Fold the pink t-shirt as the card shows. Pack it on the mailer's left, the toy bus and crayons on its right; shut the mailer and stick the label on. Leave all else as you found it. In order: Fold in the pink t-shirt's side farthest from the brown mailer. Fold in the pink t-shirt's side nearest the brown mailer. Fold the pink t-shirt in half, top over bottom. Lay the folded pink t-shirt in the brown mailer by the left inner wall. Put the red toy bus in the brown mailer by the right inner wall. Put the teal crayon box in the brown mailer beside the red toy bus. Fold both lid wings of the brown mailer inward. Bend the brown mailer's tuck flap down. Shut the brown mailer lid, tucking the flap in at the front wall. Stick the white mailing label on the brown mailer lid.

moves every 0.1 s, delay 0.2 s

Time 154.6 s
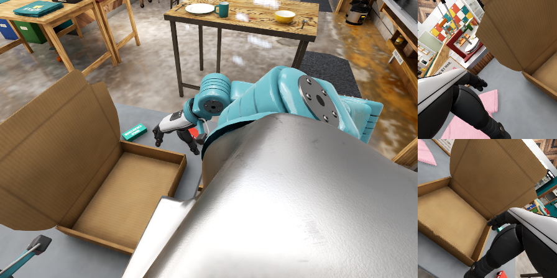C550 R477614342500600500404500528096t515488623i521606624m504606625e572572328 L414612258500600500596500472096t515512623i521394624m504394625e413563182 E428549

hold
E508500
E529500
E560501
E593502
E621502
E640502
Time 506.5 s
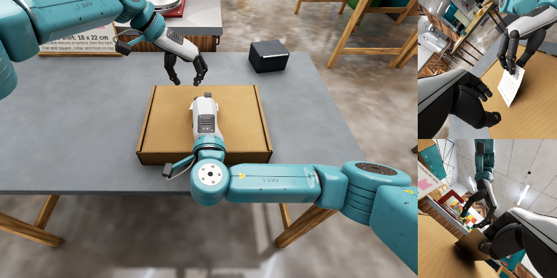C553 R497591345499559581499419559000t516540623i522551625m505551624e571584287 L485585366502600508400502498035t515478624i521428625m504428625e430530301 E500552

R500509496497500500500 L510507498
R500509497497500500500 L509507497
R500510497497500500500 L509508496
R500509497496500501500 L509509496
R500508498496500501500 L509509496
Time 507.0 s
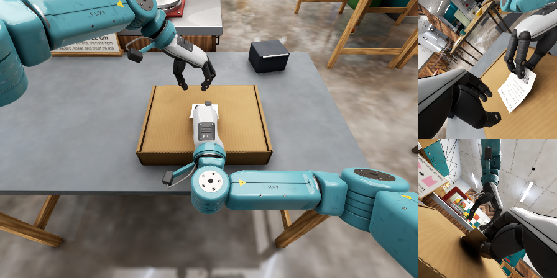C553 R497596342500563578499422563000t516540623i522551625m505551624e571586286 L490589365502600508400502498035t515478624i521428625m504428625e432531302 E500552

R500506499497500500500 L508509496
R500505500498500499500 L508510496
L507511495
R500501500499500500500 L506510496
L505508497
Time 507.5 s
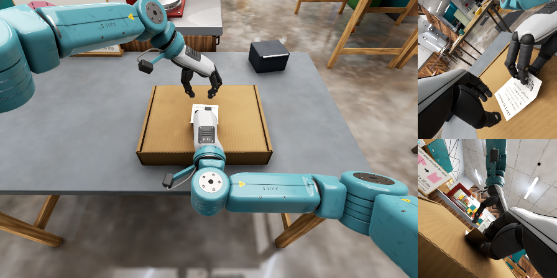C553 R497600341499567575499425567000t516540623i522551625m505551624e571588284 L495594363502600508400502498035t515478624i521428625m504428625e433533302 E500552

L504506497
L502503498
hold
hold
hold
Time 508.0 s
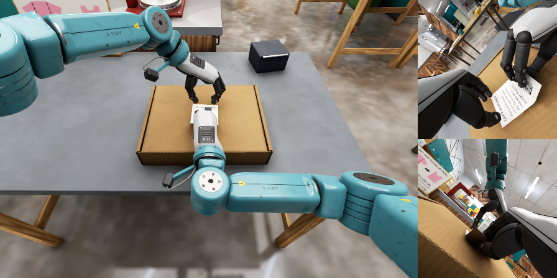C553 R497600341499567574499426567000t516540623i522551625m505551624e571588284 L497597361502600508400502497035t515478624i521428625m504428625e433534302 E500552

hold
hold
L500500501
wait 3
L500500499
L501502497
L501503496
L501503495
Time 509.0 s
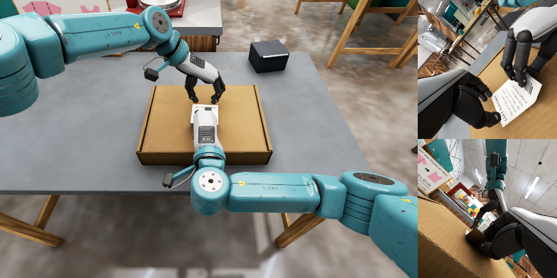C553 R497600341499567574499426567000t516540623i522551625m505551624e571588284 L497597362502600508400502498035t515478624i521428625m504428625e434534302 E500552

L501503495
L500504497
L500505499
L500505500
L500505500
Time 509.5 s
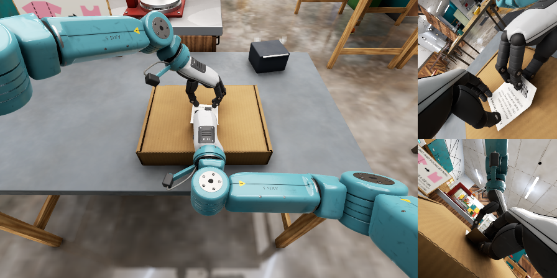C553 R497600341499567574499426567000t516540623i522551625m505551624e571588284 L497599359502600509400502498035t515478624i521428625m504428625e432534302 E500552

L500504500
L500504500
L500504500
L500505500
L500500500
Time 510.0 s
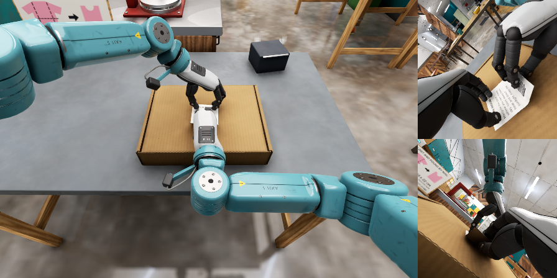C553 R497600341499567574499426567000t516540623i522551625m505551624e571588284 L497601359502600509400502497035t515478624i521428625m504428625e432535302 E500552

hold
hold
hold
hold
hold
hold
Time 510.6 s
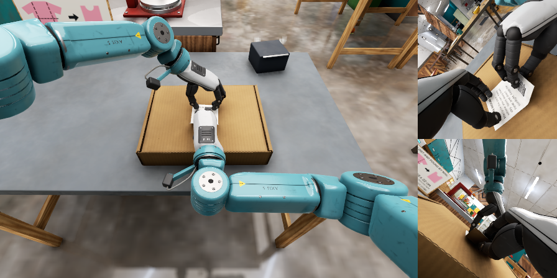C553 R497600341499567574499426567000t516540623i522551625m505551624e571588284 L497601359502600508400502497035t515478624i521428625m504428625e432535302 E500552

L500501500t499500500
L500503501
L500504501
hold
L500505500
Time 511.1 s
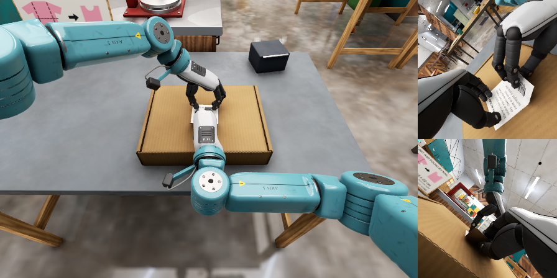C553 R497600341499567574499426567000t516540623i522551625m505551624e571588284 L497601359502600508400502497035t516478624i521428625m504428625e432535302 E500552

hold
L500504500
hold
Lt498500501
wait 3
Rt501511496 Lt498500500
R500499501t500505498i499497499m500498499
R500498502t500499500i500501500m500501500 L500504500
R500497502
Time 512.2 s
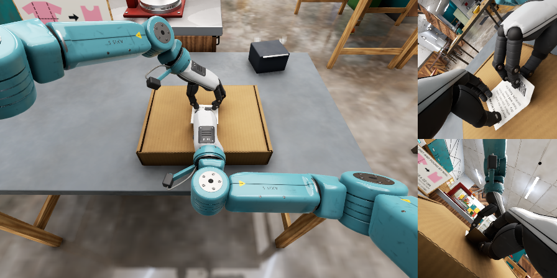C553 R497600341499567574499426567000t516540623i522551625m505551624e571588285 L497601360502600508400502497035t516478625i521428625m504428625e432535302 E500552

R500497501t500498500i500502500m500502500 Lt498500499
R500497499t500498500i500503500m500503500
R500498496t500498500i500504500m500504500
R500499493t500493500i500510501m500510501
R500499490t499492500i500509501m500509501
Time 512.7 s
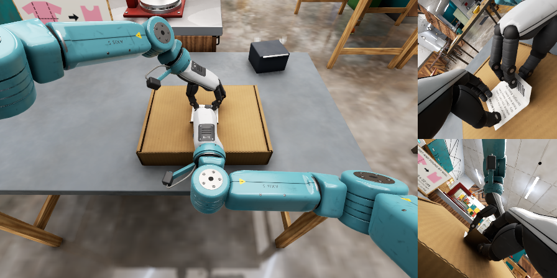C553 R497599342499567574499426567002t516536624i522553625m505553624e571587285 L497601359502600508400502497035t515478624i521428625m504428625e432535302 E500552

R500499488t498492500i500507501m500507501 Lt497500500
R500499487t498494499
R500500485m500502500 Lt497501501
R500500484i499501500 L500504501
R500500484e499502498
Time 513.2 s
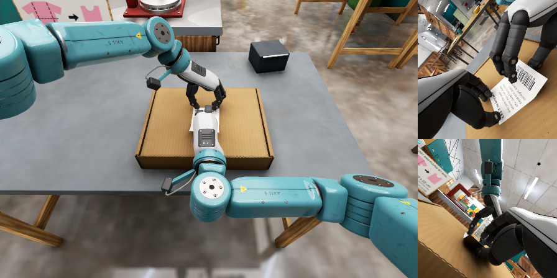C553 R497598337499567574500426567021t516527624i522563626m504563625e571589283 L497601359502600508400502497034t515477624i521428625m504428625e432535302 E500552

R500499485
R500497488t499499501 Lt499502500
R500494489t499501501
R500490490t500502501
R500488491t500503501e497503497
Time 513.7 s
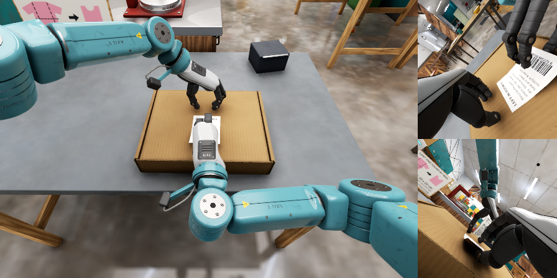C553 R497598330499567574499426567026t514524624i521564626m504564625e571590282 L497601360502600508400502497034t515477624i521428625m504428625e433536302 E500552

R499486493e496506494 Lt499502500
R500486495t501502500e496504496 L499505500
R500490498t501502500 Lt499503500
Lt499503501
R500500501
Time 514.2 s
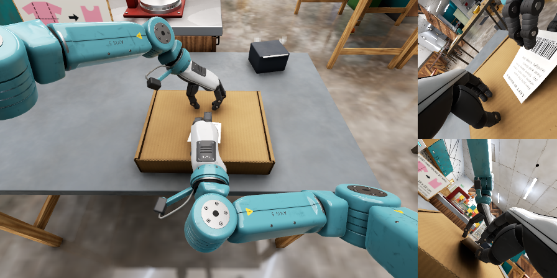C553 R497591325499567574499426567023t514526625i521564626m504564625e569592281 L497601360502600509400502497034t515477624i521428625m504428625e433536302 E500552

hold
Rt500500499
hold
Lt499504501
R500501501
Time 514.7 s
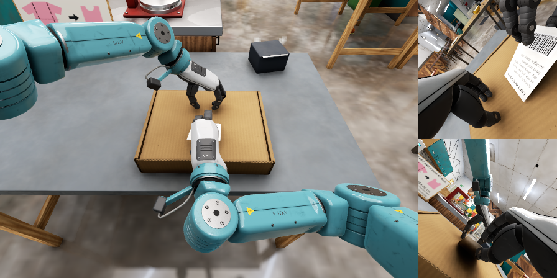C553 R497590325499567574499426567021t515528625i521564626m504564625e569592281 L497601360502600509400502497034t515477624i521428625m504428625e433536302 E500552

hold
hold
L499505500t499505500
Rt501499500
R500499502500499500500 L499503500
R501495503500498500500 L499499500t500505500
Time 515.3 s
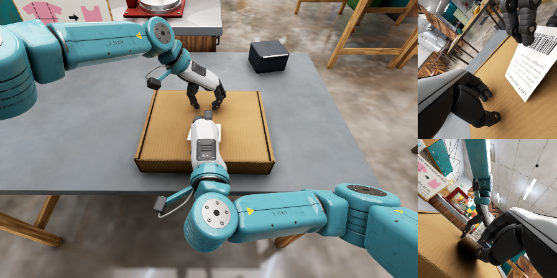C553 R497590325499567574499426567021t515528624i521564626m504564625e569592281 L497601360502600509400502497034t515477625i521428625m504428625e433536302 E500552

R501493505500498500500 L499495500500500500500
R501494507500497500500t500500501 L500491500501500501500t500501500
R501497510 L500490500t501497500
R501499512t499500501 L500491500500500501500
R500500514 L500491500
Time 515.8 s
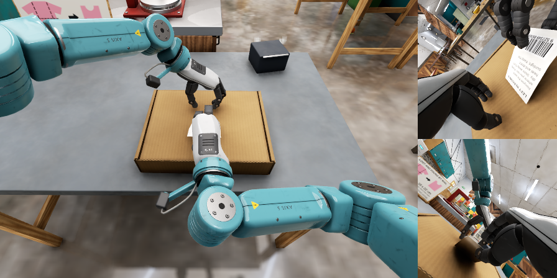C553 R498588327497567574497426567022t516527624i521564626m504564625e571590282 L497599359501600509400501497039t514482624i521428625m504428625e432534302 E500552

R500500516t499501500 L500492500500501501500t500498500
R500500516500499500500 L500493498t500499500
R500500516t500501499e503494506 L500495496500500501500
R500500514e502494506 L500496495
R500501512 L500497494
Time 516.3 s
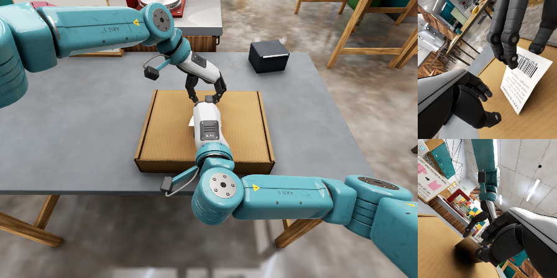C553 R498588335496567574496426567022t515527625i521564626m504564625e573589283 L497595359500600509400500498035t515479625i521428625m504428625e432531302 E500552

R500504510 L500498495
R500509508499500500500
R500513503498500500500
R500514498497500500500t500499500
R500513496496500500500
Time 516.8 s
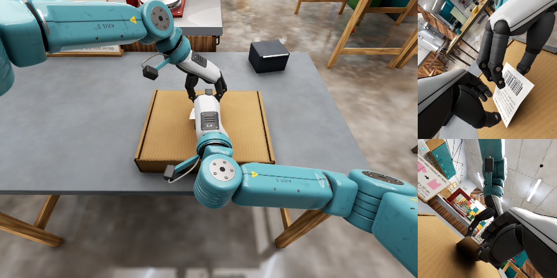C553 R498589341496567574496426567021t515528624i521564626m504564625e573587285 L497593357499600509400499498035t515479625i521428625m504428625e430528301 E500552

R500512496495500500500
R500510497495500500500
R500508498496500500500
R500505499497500500500
hold
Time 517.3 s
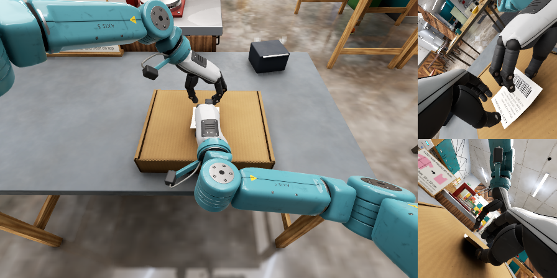C553 R498596339496573569496431573022t515527624i521564626m504564625e573589282 L497593357499600509400499498035t515479625i521428625m504428625e430528301 E500552

hold
hold
hold
hold
R500500499
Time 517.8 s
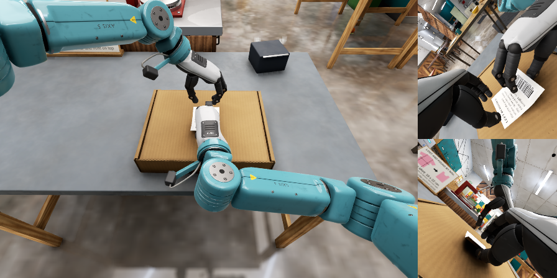C553 R498597339496574567496433574022t515527624i521564626m504564625e573589282 L497593357499600509400499498035t515479625i521428625m504428625e430528301 E500552

hold
Rt501500501
hold
hold
Rt501501500
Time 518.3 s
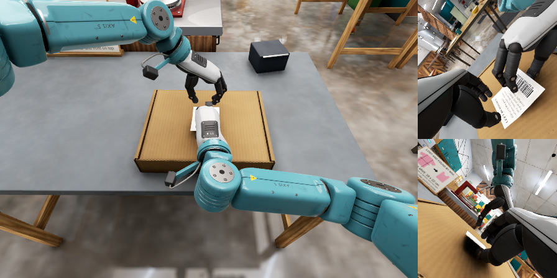C553 R498597339496574567496433574022t515527624i521564626m504564625e573590282 L497593357499600509400499498035t515479625i521428625m504428625e430528301 E500552

hold
L500501499
L500502496
L501504493
L501506492
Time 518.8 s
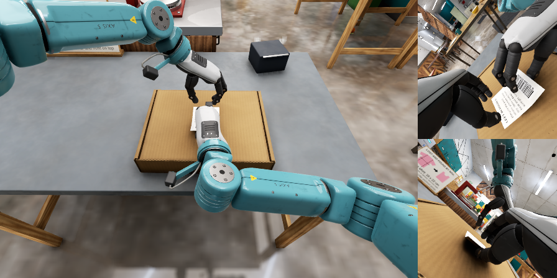C553 R498597339496574567496433574022t515527625i521564626m504564625e573590282 L497593357499600509400499498035t515479625i521428625m504428625e430528301 E500552

Rt500500499 L501507492
L500508493
L500508494
L500509495
L500510497
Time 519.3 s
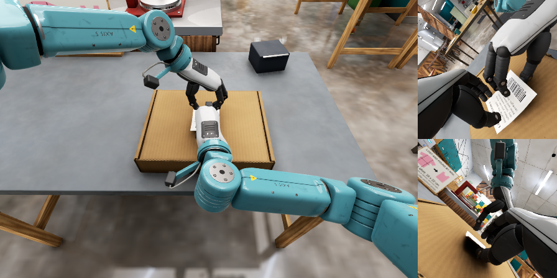C553 R498597339496574567496433574022t515528624i521564626m504564625e573590282 L498596353499600509400499498035t515479625i521428625m504428625e428528301 E500552

L500510498
L500508499
hold
Rt500500501
L500502500
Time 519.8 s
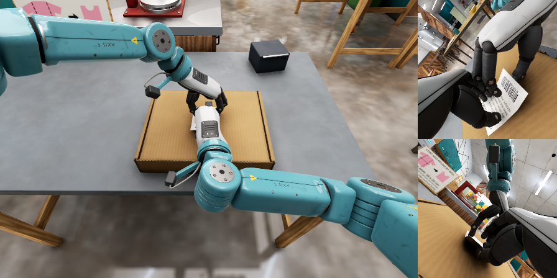C553 R498597339496574567496433574022t515527624i521564626m504564625e573590282 L498601351499600509400499498035t515479625i521429625m504428625e427530301 E500552

hold
hold
L500503500i500499501
hold
L500504500i501498501
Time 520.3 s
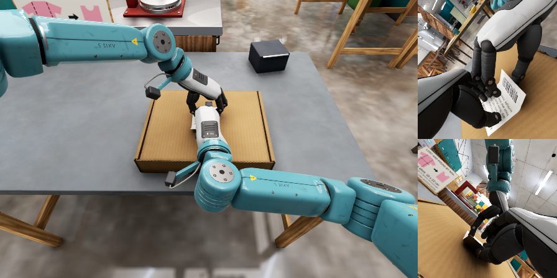C553 R498598339496574567496433574022t515527625i521564626m504564625e573590282 L498601351499600509400499498035t515479625i521429625m504428625e427530301 E500552

Rt500502499
L499505501
L499505500i500496500
hold
hold
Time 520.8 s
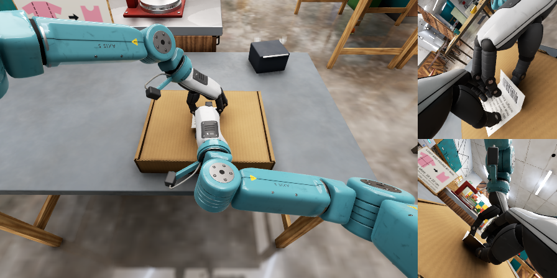C553 R498597339496574567496433574021t515529624i521564626m504564625e573590282 L498601352500600509400500498035t515479625i522430626m504428625e427531301 E500552

L500505500
Li500496501
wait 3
R500500500 Li500495501
R500500498e500498502
R500500497
R500500497
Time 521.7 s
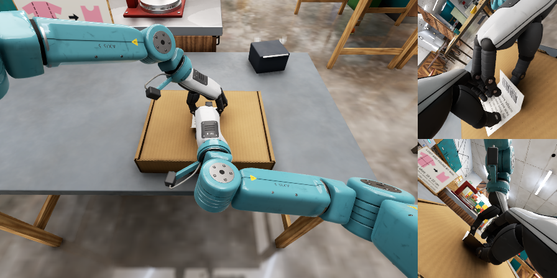C553 R498597338496574567496433574020t515529624i521564626m504564625e573590282 L498601352500600509400500498035t515478624i521429625m504428625e427531301 E500552

R500500497 Li500494501
R500500496
R500500496
R500500496
R500500496
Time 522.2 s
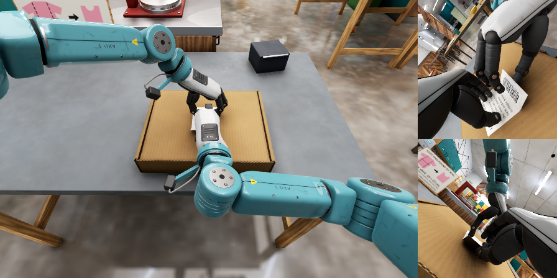C553 R498597336496574567496433574020t515529624i521564626m504564625e573590282 L498601352500600509400500498035t515478624i521429625m504428625e427531301 E500552

R500500496 Li500493502
hold
hold
hold
hold
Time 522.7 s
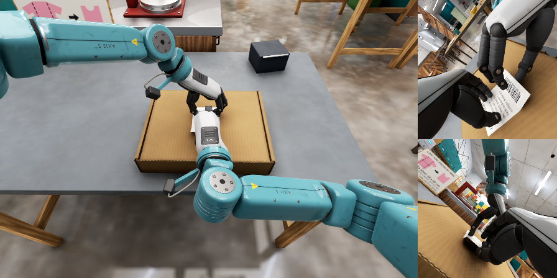C553 R498597334496574567496433574020t515529624i521564626m504564625e573590282 L498601352500600509400500498035t515478624i521429626m504428625e427531301 E500552

Li500492501
R501501501
R501501502 Li500492500
hold
Li500492500
Li500492501
Rt500499500i500502499m500502500
R500496497t500493500i500507499m500507500
R500489494t500488500i500513500m500512500
